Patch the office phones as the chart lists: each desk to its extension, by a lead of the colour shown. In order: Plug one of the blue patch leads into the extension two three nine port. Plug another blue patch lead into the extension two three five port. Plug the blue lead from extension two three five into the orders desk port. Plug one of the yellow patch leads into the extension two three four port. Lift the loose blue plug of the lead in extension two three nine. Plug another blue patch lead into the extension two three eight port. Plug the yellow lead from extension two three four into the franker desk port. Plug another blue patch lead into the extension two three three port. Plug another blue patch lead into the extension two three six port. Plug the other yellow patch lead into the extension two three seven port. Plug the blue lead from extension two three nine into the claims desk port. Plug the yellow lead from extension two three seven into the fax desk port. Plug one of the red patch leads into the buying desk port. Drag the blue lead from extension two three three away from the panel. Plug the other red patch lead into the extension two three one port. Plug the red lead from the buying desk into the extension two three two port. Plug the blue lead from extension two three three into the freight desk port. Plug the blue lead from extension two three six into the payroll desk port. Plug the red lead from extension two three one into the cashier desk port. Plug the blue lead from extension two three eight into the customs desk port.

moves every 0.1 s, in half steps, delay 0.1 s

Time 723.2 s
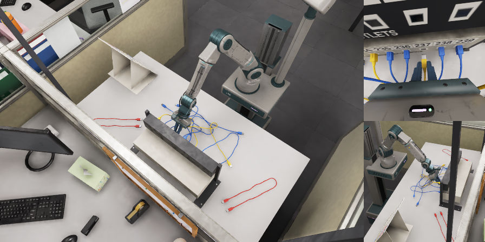C562 R478838412466585460423500564013e540727484

R490500489
R490500489
R492500490
R494500491
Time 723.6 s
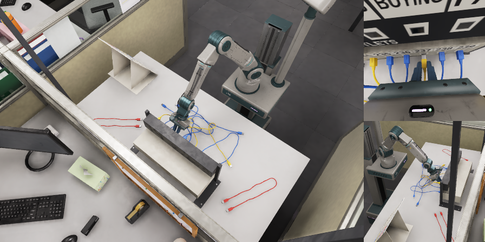C562 R475839410466585460423500564013e539729483

R494498491
R492500490
R491500487
R490502486
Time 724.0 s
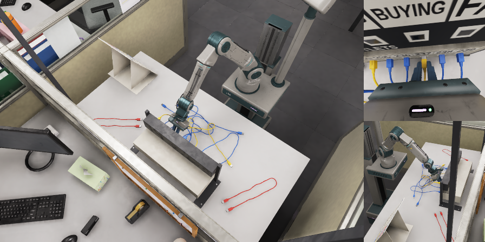C562 R474839409467586460423500564013e538730482

R490502486
R486502484
R486504481
R488504485
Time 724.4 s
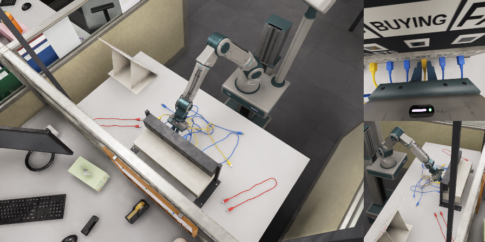C562 R473838408467586461423499564013e537731481

hold
R496502495
R500502500
R502500501
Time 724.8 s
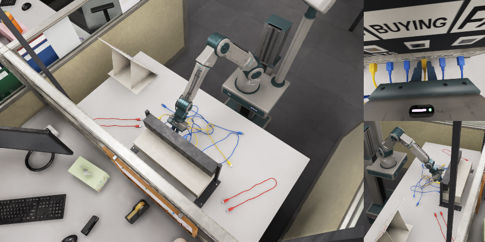C562 R473839407467586461423499564013e537731481

hold
hold
R501500498500500500515
hold
hold
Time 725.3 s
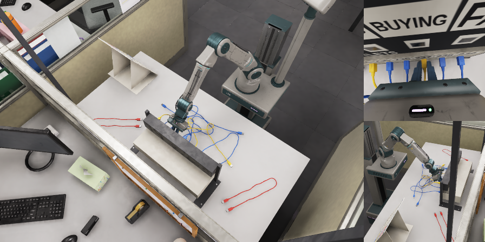C562 R473839407466585460423499564025e537730481

hold
hold
hold
R506492509
R518478524
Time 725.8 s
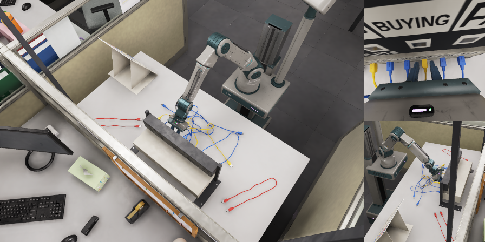C562 R473839407466585460423499564028e537730481

R532462539
R543456551
R552456559
R557458567
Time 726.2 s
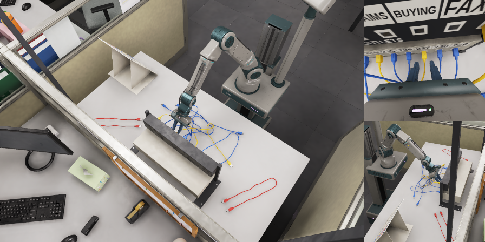C562 R479832414466585460423499564028e544724487

R552464574503504499500
R539472580505514496500
R520480572506524494500
R497488560507532493500
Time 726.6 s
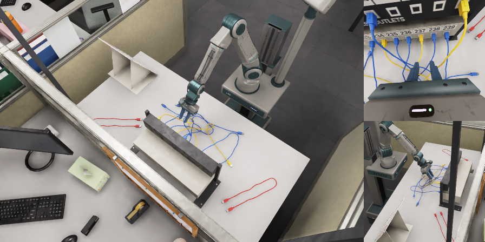C562 R489824429465586463426499567028e557715497

R480494549506536490500
R471498541506538490500
R468500539505540492500
R468500534505538492500e490506486
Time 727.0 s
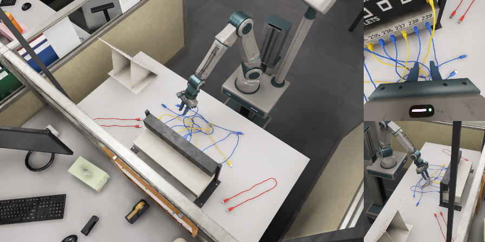C562 R487823440463589475444500583028e563713495

R468500534504538490500
R467500536505538489500
R470500533505538489500
R470500533504538490500
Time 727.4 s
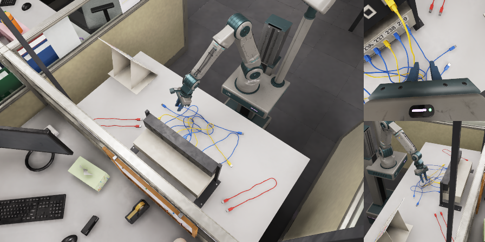C562 R480823448464592488469500595028e560714493

R470500536501538491500
R471500534500538488500
R470500533500538488500
R470500533499540490500
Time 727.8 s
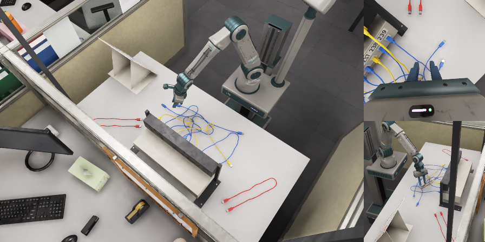C562 R474823455469595499496500600028e556717491

R472500532499540490500
R472500532499538490500
R471500531498536489500
R471500531496538491500
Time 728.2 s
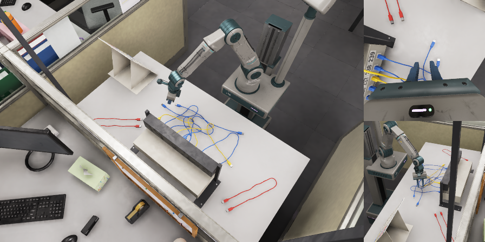C562 R468823461477597506524500597028e550720490

R471500531496538491500
R471504531496538491500
R472510529494536491500
R473522528494536491500
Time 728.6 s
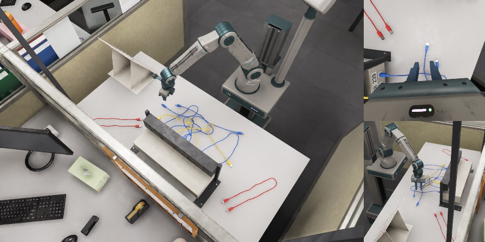C562 R462823468486599509549500587028e544723490

R479542522494528494500
R484566514498518496500e460530503
R493582507498508499500
R498586503
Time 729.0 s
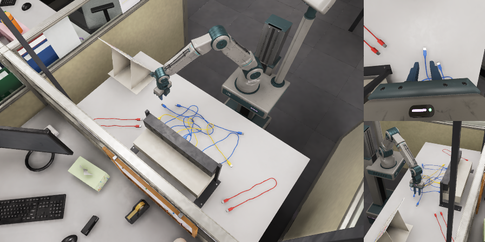C562 R458831473492599507566500575028e536729490

R500578500
R501564498
R500544500
hold
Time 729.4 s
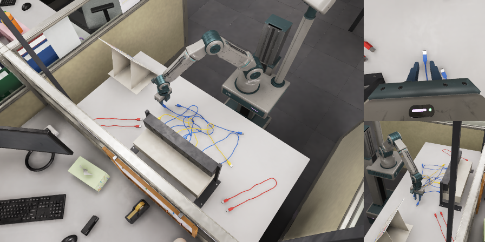C562 R457847473492599507566500575028e530735489

R500504500500502500500
hold
hold
R500510500502500501500
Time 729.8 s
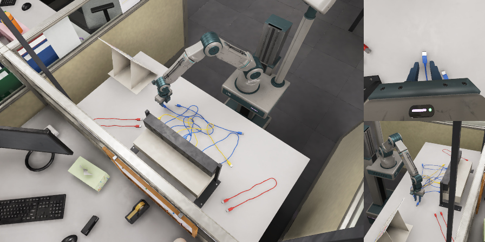C562 R457850473492599507567500574028e528736488

R501522503504500505500
R499530502506500506500
R498530503504502505500
R498528503504502505500
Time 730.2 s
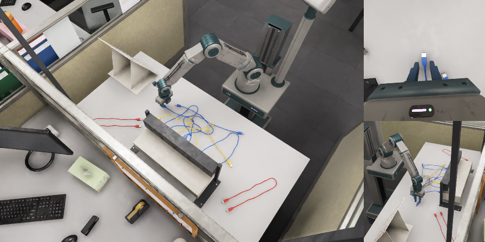C562 R457854473490599509567500574028e528738486

R500526504
R500516500503500502500
hold
hold
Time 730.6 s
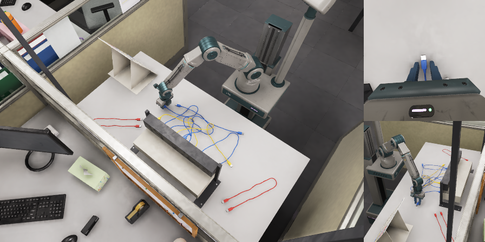C562 R457859474488599512567500574028e526740483

hold
R502498501500500500472
hold
R500500500
hold
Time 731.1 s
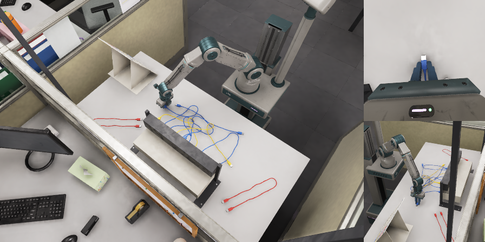C562 R457858474487598512568500574013e527740483

R500488500
R500466500
R500438500
R500416500
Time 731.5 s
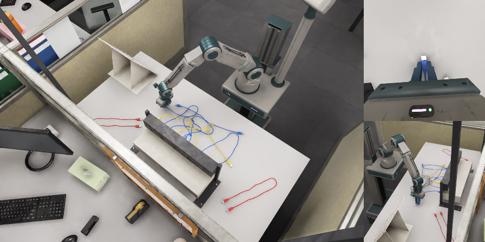C562 R457856474487598512568500574013e528738483

R500404500e538458522
R500400500
R504404493500494500500
R514410478500482500500
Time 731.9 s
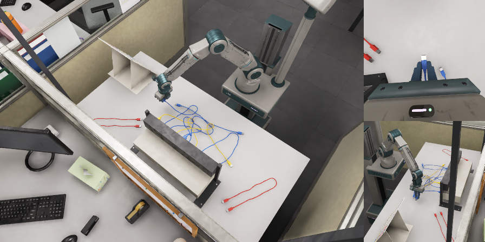C562 R457837474487598512568500574013e535730487

R524430466500472500500
R529454459502466501500
R531474456502464501500
R532484454502462501500
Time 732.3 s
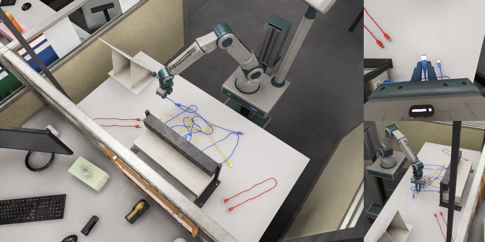C562 R461822468485598510554500584013e544724488

R534488455500462500500
R532488457499462502500
R534488455499462502500
R534488455501462503500
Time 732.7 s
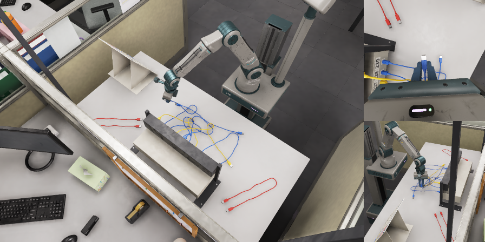C562 R467820460482598507533500594013e549720488

R533490452501462503500
R532490454499462502500
R532488454500462500500
R534488455500462500500
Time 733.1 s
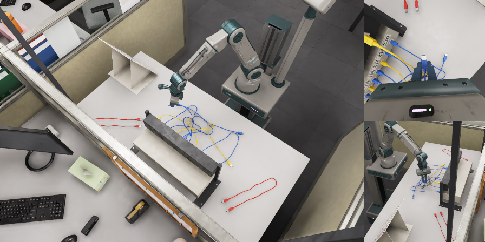C562 R474817450479598501506500600013e554718488

R535488453499462502500
R535488453499462502500
R533488452499462502500
R535490453499462502500
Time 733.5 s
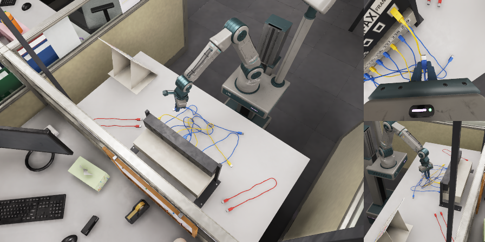C562 R481815439479598495475500597013e557716488

R535488453499462502500e506496506
R534488455499462502500
R531488456499464502500
R533488452499464502500
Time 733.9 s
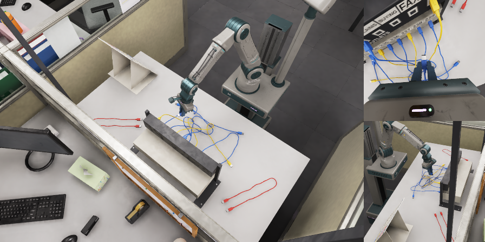C562 R488812430480597489450500587013e558715489

R529490447499464502500
R519496444498466499500
R503502440498472499500
R485508438498480499500
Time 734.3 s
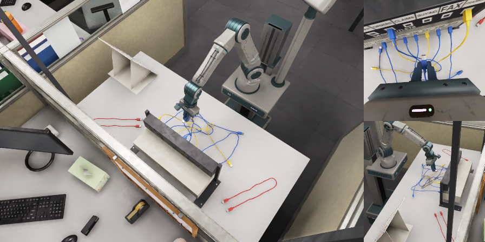C562 R494811419483597484430500571013e558716488

R472512444499490502500
R470514455500496500500
R476508471
R487504487
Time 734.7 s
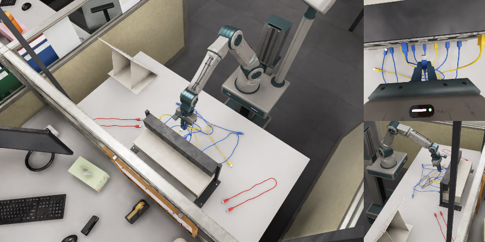C562 R490812409485597482423500564013e549721482

hold
R502500501499500502500
hold
hold
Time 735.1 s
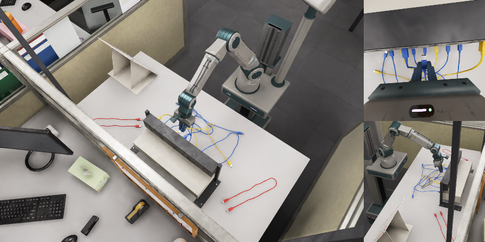C562 R488813406485597482423500564013e548723481

hold
R499498497
R494498494498500503500
R488496490496500507500
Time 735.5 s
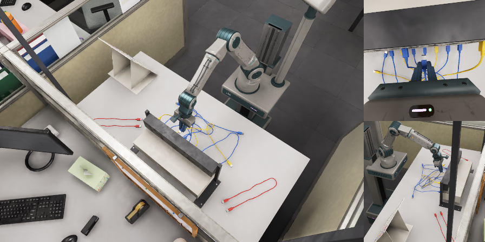C562 R488813406484597481423500564013e548723481

R484498488
R485498486
R487500487
R490500489
